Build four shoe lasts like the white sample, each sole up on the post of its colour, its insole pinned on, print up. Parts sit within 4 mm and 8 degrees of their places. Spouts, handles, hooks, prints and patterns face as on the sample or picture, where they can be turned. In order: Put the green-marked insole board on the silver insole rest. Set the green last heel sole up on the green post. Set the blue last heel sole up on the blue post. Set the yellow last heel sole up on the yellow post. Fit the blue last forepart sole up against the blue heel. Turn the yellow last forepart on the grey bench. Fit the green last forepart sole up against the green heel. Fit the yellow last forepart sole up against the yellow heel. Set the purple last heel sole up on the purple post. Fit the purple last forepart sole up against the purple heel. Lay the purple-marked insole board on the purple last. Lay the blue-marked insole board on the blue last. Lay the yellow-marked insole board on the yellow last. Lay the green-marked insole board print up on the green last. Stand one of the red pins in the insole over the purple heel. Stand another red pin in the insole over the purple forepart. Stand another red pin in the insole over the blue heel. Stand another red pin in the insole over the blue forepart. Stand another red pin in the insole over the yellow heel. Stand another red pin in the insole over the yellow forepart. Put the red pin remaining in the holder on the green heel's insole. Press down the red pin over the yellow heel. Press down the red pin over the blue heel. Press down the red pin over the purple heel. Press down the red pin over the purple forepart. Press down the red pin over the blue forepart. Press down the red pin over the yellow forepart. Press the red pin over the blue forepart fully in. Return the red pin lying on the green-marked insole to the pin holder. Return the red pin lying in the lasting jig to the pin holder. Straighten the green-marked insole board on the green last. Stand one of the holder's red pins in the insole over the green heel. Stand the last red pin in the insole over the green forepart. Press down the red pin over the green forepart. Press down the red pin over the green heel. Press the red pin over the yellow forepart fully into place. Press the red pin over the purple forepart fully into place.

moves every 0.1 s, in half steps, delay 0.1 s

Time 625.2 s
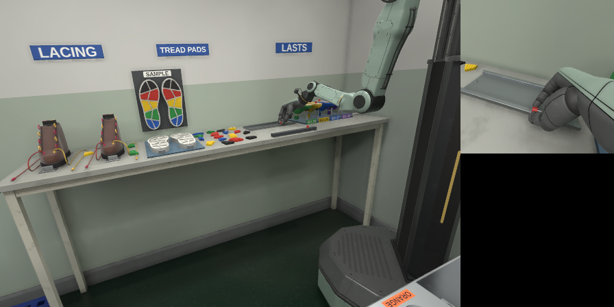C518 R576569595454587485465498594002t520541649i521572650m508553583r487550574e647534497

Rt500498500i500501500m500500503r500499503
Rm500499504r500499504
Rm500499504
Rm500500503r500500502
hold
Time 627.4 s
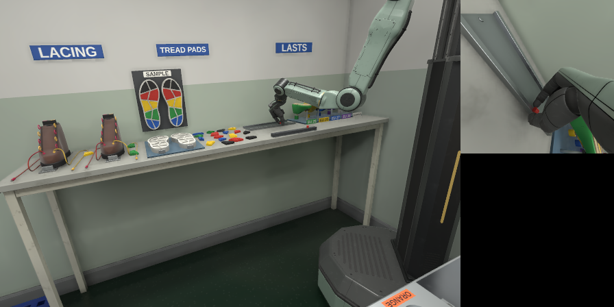C518 R574569594543588521461498592005t519539649i521574650m508553589r487549579e629530500

R493506496517498455500
R493506496516498461500
R495504497513500471500
R496502498507500481500
hold
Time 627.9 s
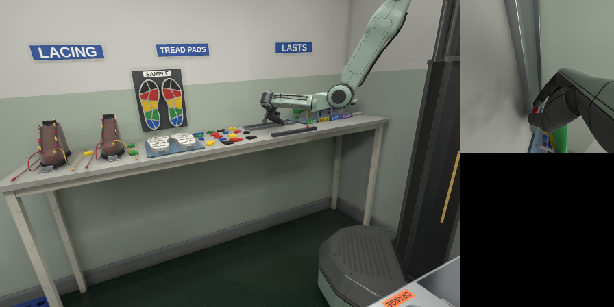C518 R573569594571562533459499591005t519539649i521574650m508553589r487549579e619526501

hold
R502500501500500500500
hold
hold
hold
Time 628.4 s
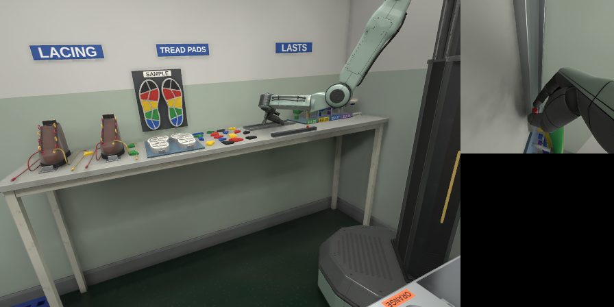C518 R573569594574557534459499591005t519539649i521574650m508553589r487549579e617526501

R502500501t500501500i500498500
R504500502t500504500i500494500
hold
Rt500504500i501494500
Rt500501500i500497499
Rt501503499i501495498m500500498r500500498
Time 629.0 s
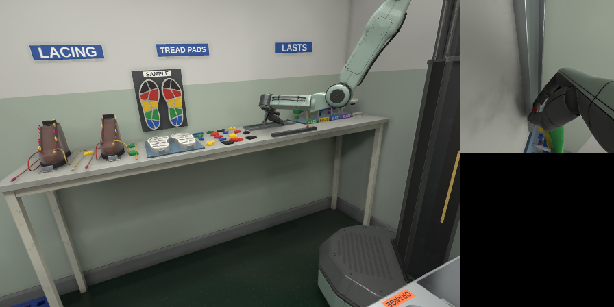C518 R573569594574557534459499591001t519541649i521570651m508553589r487549579e618526501

Ri501496498m500500496r500500496
Rt501506499i501495499
Rm500500496r500500497
hold
hold
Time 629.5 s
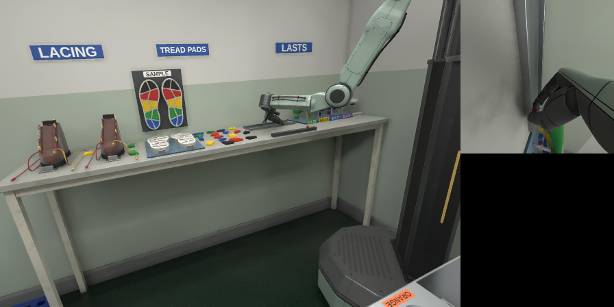C518 R573569594574557534459499591000t520542649i522569650m508553585r487549576e618526501

Rm500500499r500501499
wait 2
R500496500
R500490500
R500482500
R502478501
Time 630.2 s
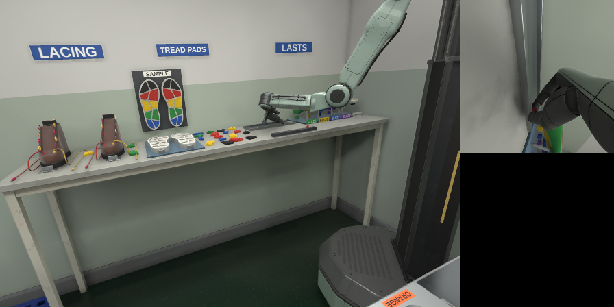C518 R573568594574557534458499591000t520542649i522569651m508553583r487550574e618526501

R500470500
R501466498
R502470492497500505500
R506478485492498511500
R510484472483494523500
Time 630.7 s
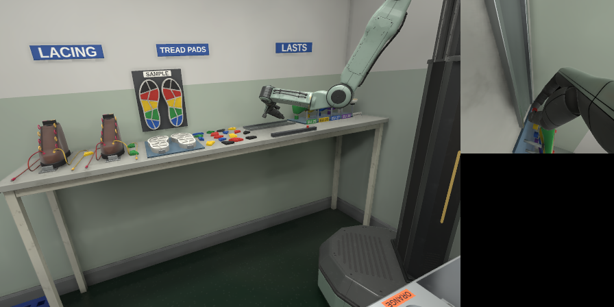C518 R574561593573559534458499591000t520542649i522569651m508553583r487550574e619527501

R517488459476494533500
R520490449472492537500
R522490446470492541500
R522492444468492544500
R523492442466490548500
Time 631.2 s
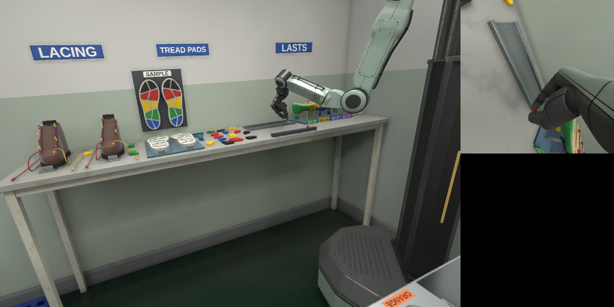C518 R577558580545587520450505587000t520542649i522569651m508553583r487550574e632532494

R523494442466490548500
R525494443465492545500
R524496445466492543500
R521498448466492543500
R521500448468492544500
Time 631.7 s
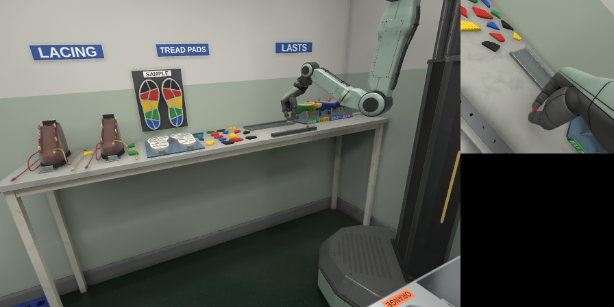C518 R582557563503600493439507579000t520542649i522569651m508553583r487550574e648535485

R522500449468490544500
R522500449469490542500
R520500454471492539500
R515504463474494532500
R509512475483496520500
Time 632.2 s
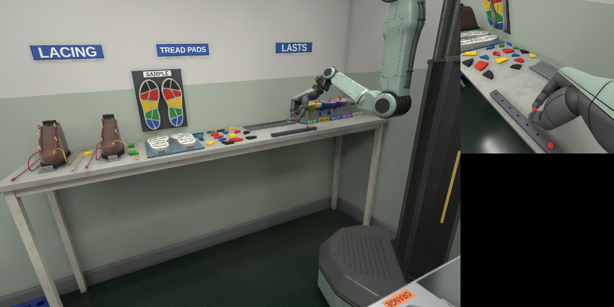C518 R586556548467588466431502572000t520542649i522569651m508553583r487550574e656536473

R505520487490498511500
R503526495495500504500
R501524498
R500514500500500500500
hold
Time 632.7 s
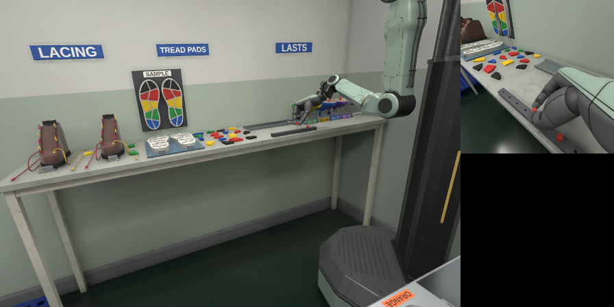C518 R586561545461583460430501571000t520542649i522569651m508553583r487550574e657535469

hold
R500506500
R500512500499500502500
R501512498
R500508500
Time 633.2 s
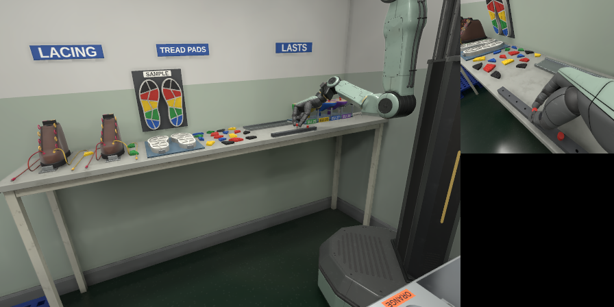C518 R586563545460582459430501571000t520542649i522569651m508553583r487550574e657535469

R500508500
R500506500
R500504500
hold
hold
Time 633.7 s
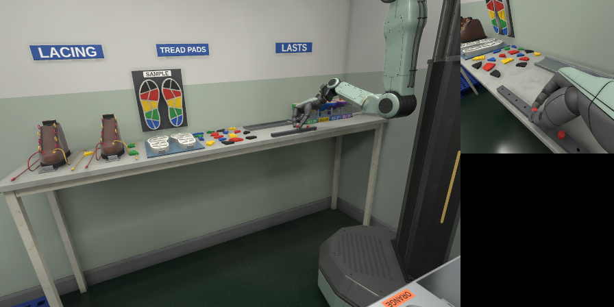C518 R586564545460582459430501571000t520542649i522569651m508553583r487550574e657535468

hold
R500502500499498502500
R502506501
R502508501
R500506500499500502500t501504499i500496499
R501504498t500501500i500499500
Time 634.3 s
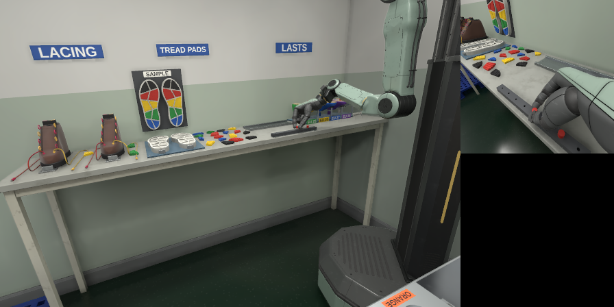C518 R586566545460582459429501570000t520542649i522569651m508553583r487550574e657535468

Rt500499500i500501500
hold
Rt500499500i500501500
Rt500499500i500501500
Rt500497500i500503500
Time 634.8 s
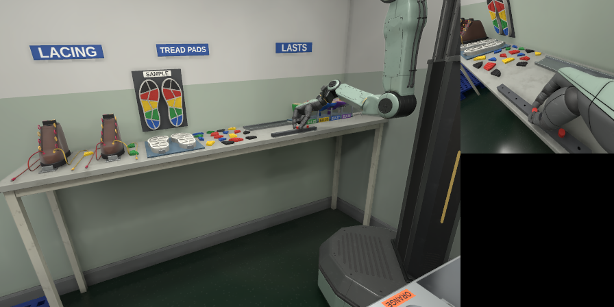C518 R586566545459581458429500570002t519540649i522571651m508553583r487550574e657535468

Rt500494499i499506499m500500502r500499502
Rt500494499i499507499m500499504r500499504
Rt500496500m500499504r500499504
Rt500499500m500500503r500500503
Rm500500503r500500502
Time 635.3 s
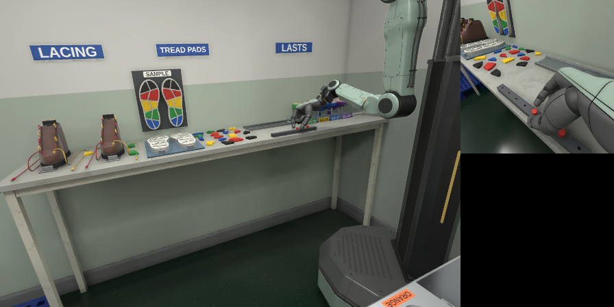C518 R586566545459581458429500570012t519534649i521578650m508552587r487549578e657535468

hold
Rr500500501
Ri500499500
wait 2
R500486500
R499472502
R502464505500502500500
R503462511499508497500t500498500i499502500
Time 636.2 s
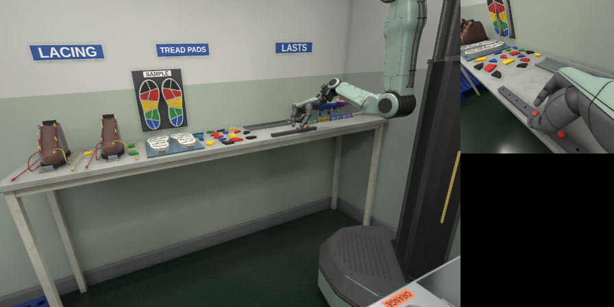C518 R586564545459581458429500570011t519534649i521578650m508552589r487549579e657535469

R509468525499518493500t500494500i499506500
R514476543499528488500t500491500i499509500
R520474560498540486500t500490500i499510500
R524470571499548484500t500489500i499511500
R525468577500552482500t500490500i500510500
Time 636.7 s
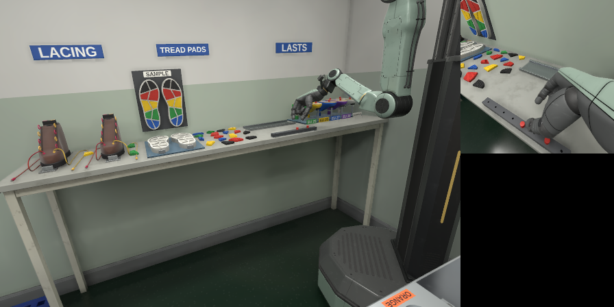C518 R590555554457584467446506584024t519526649i520587650m508552589r487549579e656536472

R525466581499554479500i500506500
R525466581499554479500
R525466581499554479500
R525466581499554479500
R525466581498554478500
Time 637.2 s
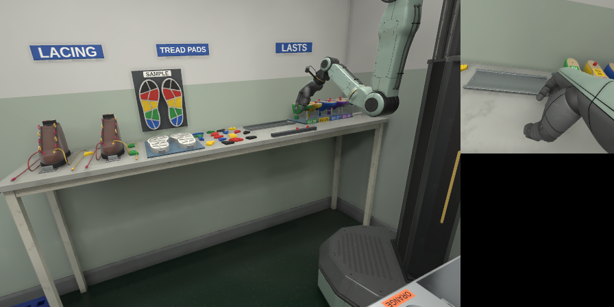C518 R597546577461591487496513599038t519516649i519596650m508552589r487549579e651535486

R524466583499554477500
R523468582500552478500
R523472582499552479500
R523476582498554478500
R523484582498554478500
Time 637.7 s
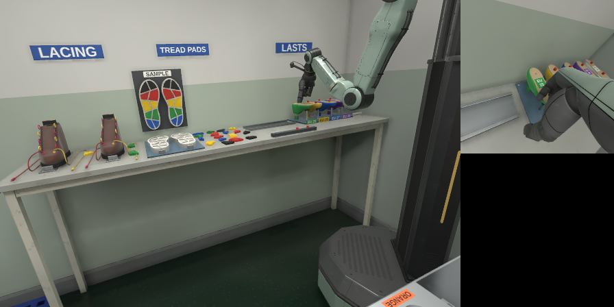C518 R605537600476597501547510588039t519516649i519596650m508552589r487549579e639530508

R522492579499552479500
R518496568499544481500
R514496555499536484500
R510498537501524489500
R505500521501514494500
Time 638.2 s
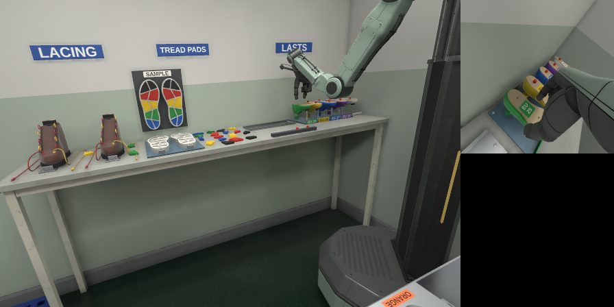C518 R611535620494600506581501558039t519516649i519596650m508552589r487549580e628518528

R502500510
R501500503
hold
hold
hold
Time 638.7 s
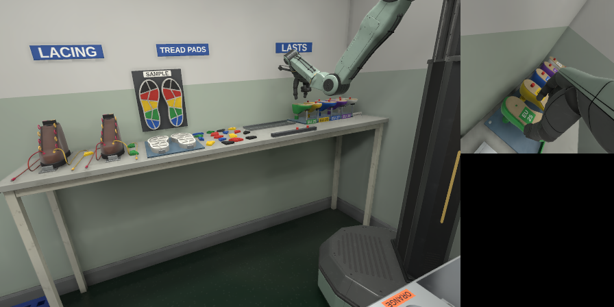C518 R612535623498600507585498553039t519516649i519596650m508552589r487549580e626516531

Rt500497501i501505501m499500505
Rt500488502i504515502m498502524
Rt500479500i506521500m498527548
Rt501476498i508518499m500565552
Ri507514498m501561533
Rt500491498i505508498m502541510
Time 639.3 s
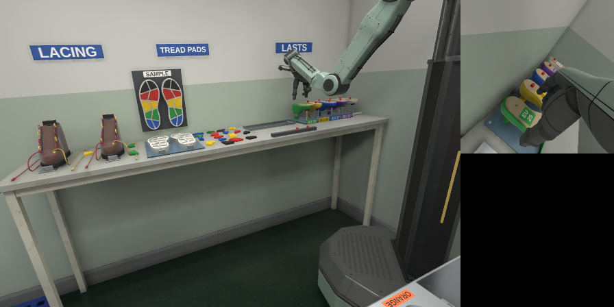C518 R612535623498600507585498553083t519496649i526617651m506579641r487549580e626516531

Rm501519500
hold
Rt500501500i501501499m500498499
Rt500505501i501498499m500491499
Rt500508501i500495499m500489500
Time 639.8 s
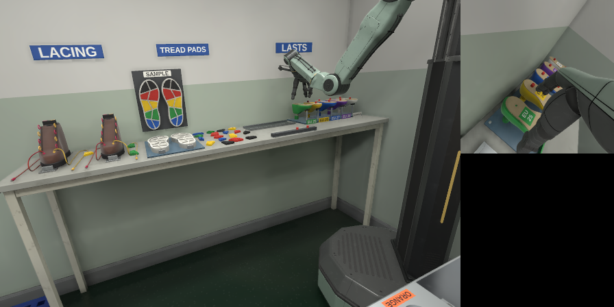C518 R612535623498600507585498553115t519487648i530620651m508623650r487549580e626516531

Rt500510501i500493499m500490500
Rt500510500i500492499m500490500
Rt500511500i500491500m500489500
Rt500511500i500490500m500489500
Rt500511500i500489500m500495500
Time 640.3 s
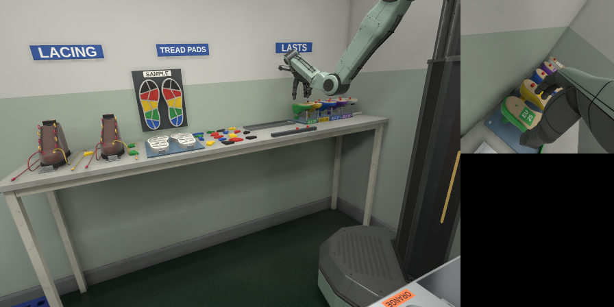C518 R612535623498600507585498553086t520502649i531608650m508606650r487549580e626516531

Rt500511500i500496500m500495500
Rt500504500i500496500m500496500
Rt500503500i500497500
Ri500498500m500499500
Rt500503500i500498500m500499500r500500497
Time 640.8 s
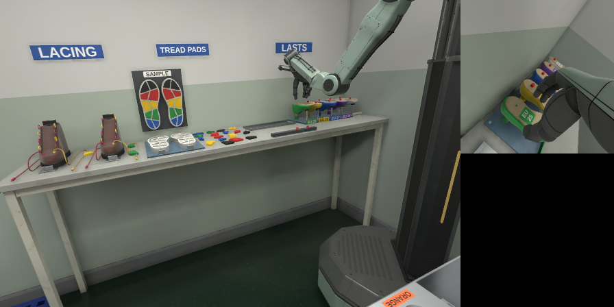C518 R612535623498600507585498553064t520514649i531598650m508597650r487549580e626516531

Rt500501500r500500501
Rt500503500i500498500m500498500r500500499
Rt499500500i500499500m501500500r500500502
Rt500499500m500501500
Rt500499500m500501500
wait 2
R500508500
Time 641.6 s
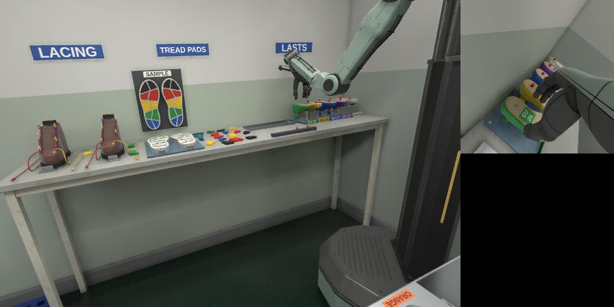C518 R612535623498600507585498553061t519516649i531596650m508596650r487549580e626516531

R500520500
R500530500
R500534500500502500500
R498530499
R498526499t500502500i500498500m500498500
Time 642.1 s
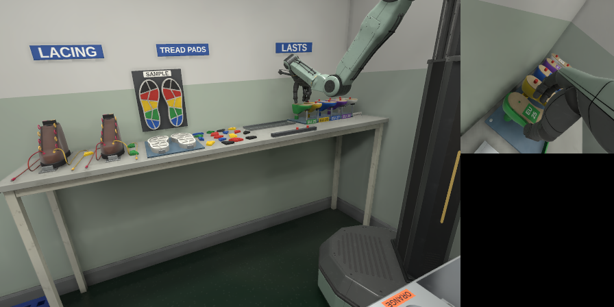C518 R612541623498600507585498553061t519516649i531596650m508596650r487549580e627517529

R500520500t500505500i500495500m500495500
R500516500i500495500
Rt500505500i500495500m500495500
Rt500504500i500495500m500495500
Rt500504500i500495500m500495500
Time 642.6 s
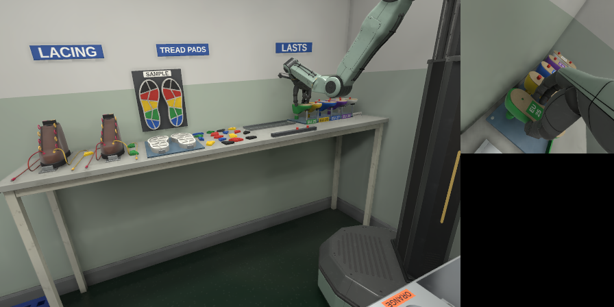C518 R612546623498600507585498553049t520522649i530590650m508590650r487549580e627518528

Rt500504500i500495500m500495500
Rt500502500i500499500m500499500
Rt500506499i500498499m500499499r500500497
Rt500507499m500499499r500500496
Rt500508499i500496499m500496499
Rr500500497
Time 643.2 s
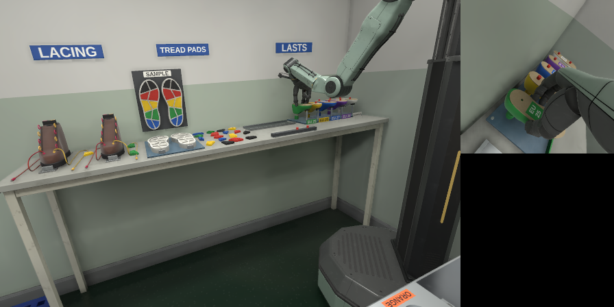C518 R612545623498600507585498552045t520523649i531587650m508588650r487549578e627518528

Rr500500497
Rr500500497
Rr500500497
Rr500501497
R499498502
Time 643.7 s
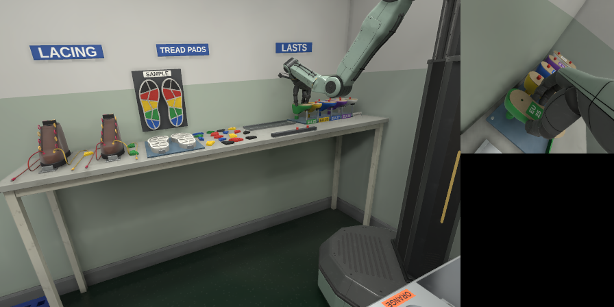C518 R612545623498600507585498552044t520524649i531586650m508587650r487549573e627518528

R498496504500502500500
R497498505r500501498
R498504504
R499504502
hold
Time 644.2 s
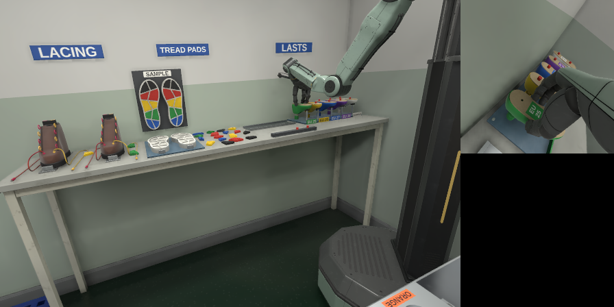C518 R612545624498600507586498552044t519524649i531586650m508587650r487550569e627518529

hold
Rt500503500i500498500m500498500
Rt500499500i500499500m500499500
Ri500501500m500501500
Ri500501500
Rt500499500i500502500m500502500
hold
Rt500496500i500504500m500504500
R500500500
Rt500498500r500499504
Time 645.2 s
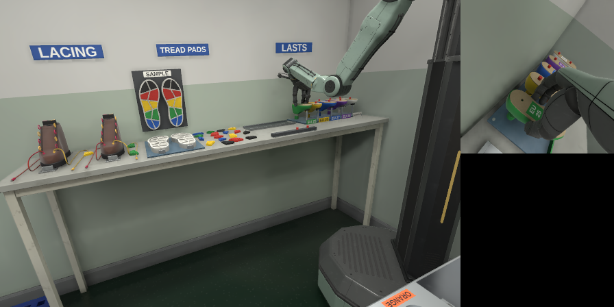C518 R612546624498600507586498552052t519520649i531590650m508591650r487551569e627518529

Ri500501500r500499506
Ri500501500r500498507
Rt500501500r500499506
Rr500499504
Rr500500503
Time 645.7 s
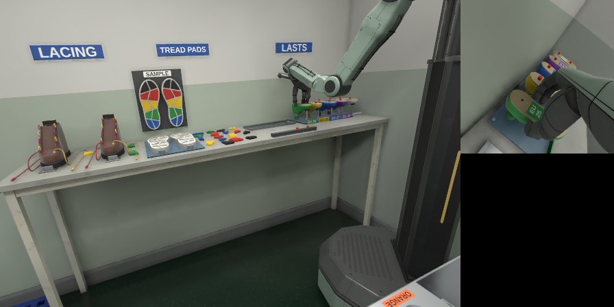C518 R612546624498600507586498552054t519519649i531592650m508593650r487548578e627518529

hold
hold
R500488500
R500474500
R500462500
R500458500
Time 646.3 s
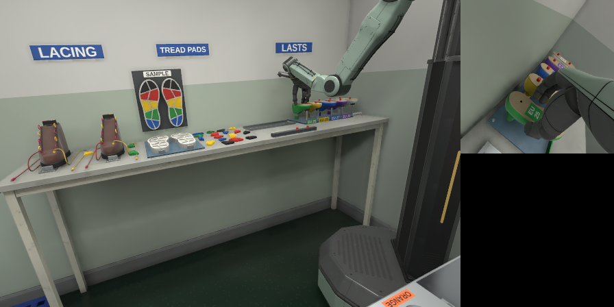C518 R612543624498600507586498552054t519520649i531592650m508593650r487548580e627517530

R500460500
R500470500
R500484500
hold
hold
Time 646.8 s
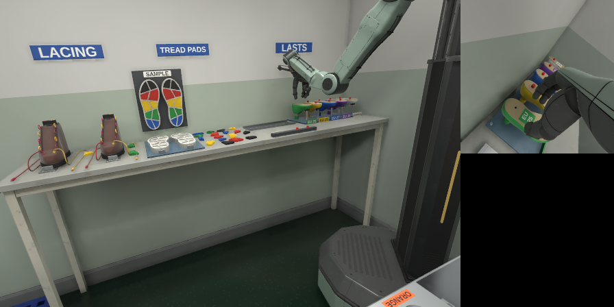C518 R612534624498600507586498552054t519520649i531592650m508593650r487548580e625515532

hold
Rt500499500i499502501m500499499
Rt500492501i497510502m499488494
Rt500481501i494518501m498470476
Rt500473499i493525499m499463453
Rt500476497i493521497m501477455
Ri494513497m501491471
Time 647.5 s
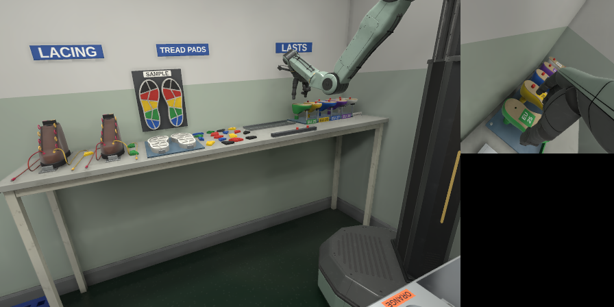C518 R612534624498600507586498552066t519501650i525612652m506561623r487548580e625515532

Ri497504498m501499487
Rm500499493
hold
hold
R499500497t501502501i500498501
R497500489499496497500t500509502i499490502
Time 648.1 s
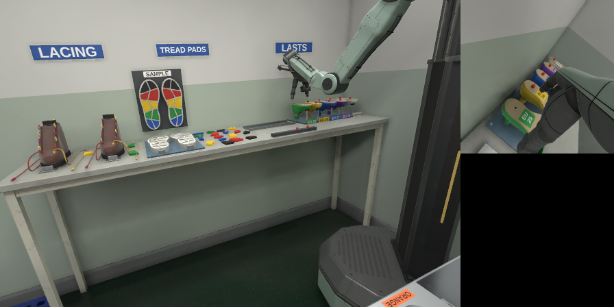C518 R612534624498600507586498552082t519487647i520625648m508553590r487548580e625515532

R492502480499492497500t500513502i499487502
R486506461498484495500t500514501i500486501
R480508442497474489500t500510500i500490500
R472510420496464487500t500509499i500491499
R467514404495458484500t500509500i500490500
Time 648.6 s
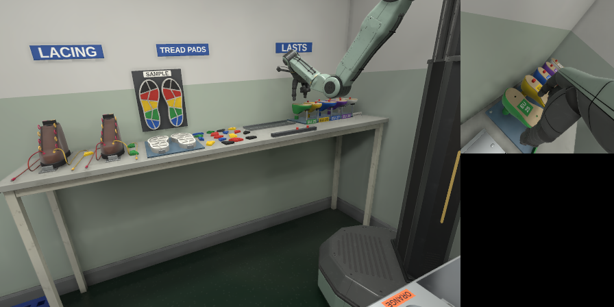C518 R609535616502600506578495562058t520503649i519608650m507553590r487548580e626519525

R463522393494452481500t500510500i500490500
R461528389492450480500t500510500i500489500
R462532387491450482500t500509500i500489500
R462536387493452483500t500509500i500489500
R464536388493452483500t500510500i501489500
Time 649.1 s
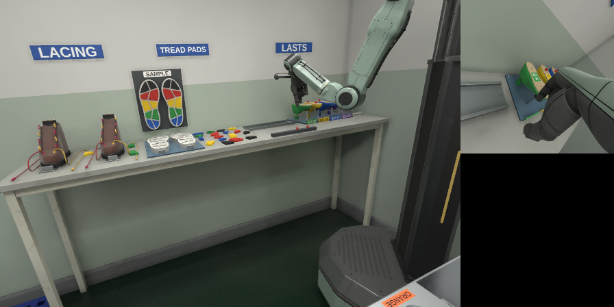C518 R600540590516599505546489588037t520516649i519593650m508553590r487548580e632531501

R462536387491450482500t500510500i501489500
R461536389491450482500t500510500i500494500
R463536393491454482500t500510500i500494500
R468532406492460485500t500502499i500495499m500500499r500500499
R473528423492466489500t500500499i500498500r500500501
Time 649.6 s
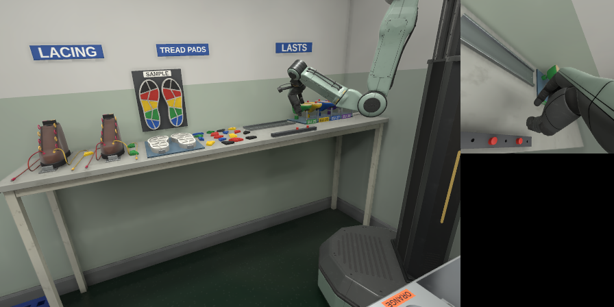C518 R590551557531594511495490599014t519533649i520578650m508552590r487548580e645535483

R481530445495476493500t500502500r500500501
R489532465496484495500t500503500i500498500r500500499
R493532483t501506499i501493498m500500497r500500496
R498530495t500501500i500500499m500500501r500500499
R500518500i500503500r500500501
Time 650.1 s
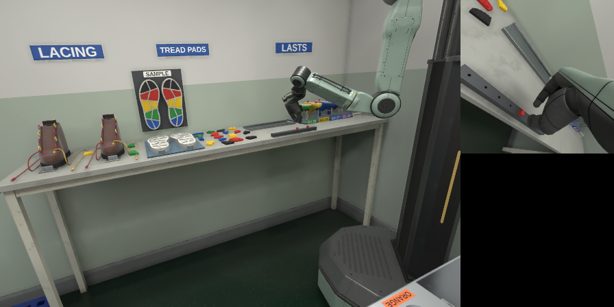C518 R585558544535592515474494596007t520536648i521573650m508552588r487548578e652536478

Rm500500502
Rr500500501
hold
R500502500
R500508500
R500516500
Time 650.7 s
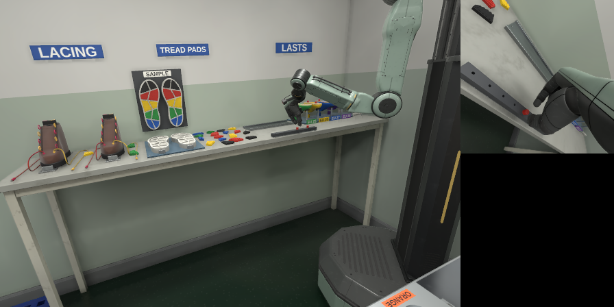C518 R585561544535593514474495597009t520536649i521576650m508552590r487548579e653536478

R500522500
R500522500t500502500
R500516500t500505500i500497501
R500508500
Rt500504500i500496500
